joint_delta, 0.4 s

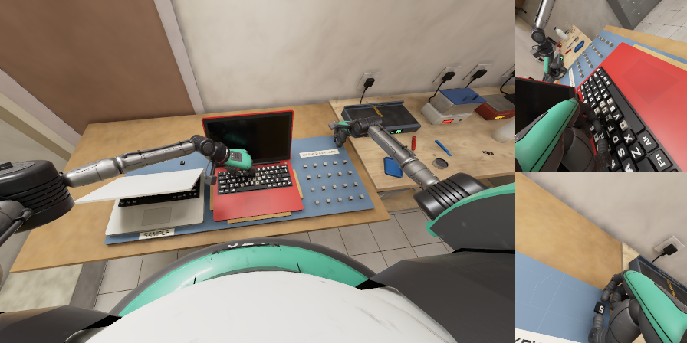R joints 30 39 -30 57 37 -40 16, 572 -424 861, 1 -1 -100, 98 -19 1, 12, tips 17 27 107, 18 64 108, 6 43 74, -10 40 66, -21 39 60. L joints 58 32 -91 85 87 -37 -49, 427 8 884, 11 1 -99, -1 100 0, 5, tips 18 -32 107, 19 -60 107, 7 -44 65, -10 -42 57, -22 -41 52. Torso joints 420. Base. Head -7 58. Camera 71 -8 1465, 53 -6 -85, -11 -99 0

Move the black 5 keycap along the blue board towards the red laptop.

R500500500500500500500492t500506500i500495500m500500501r500500500l500500501 L500500499502498499503501t500501500i500499500m500500500r501500501l501500500 B500500500 E500500
